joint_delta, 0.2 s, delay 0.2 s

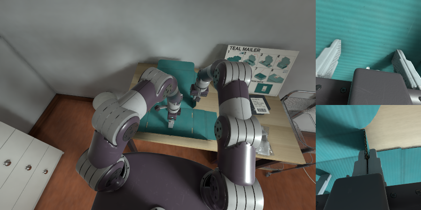R joints -6 58 2 81 -1 36 5, 560 -137 815, 6 0 -100, 3 -100 0, 7. L joints -27 41 39 74 0 26 -61, 429 -3 755, 0 0 -100, -100 -3 0, 93. Torso joints 670. Base. Camera 10 11 1534, 54 9 -83, 17 -99 0

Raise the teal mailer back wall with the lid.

R499464518550498457503493 L501511501493502498499501 B500500500
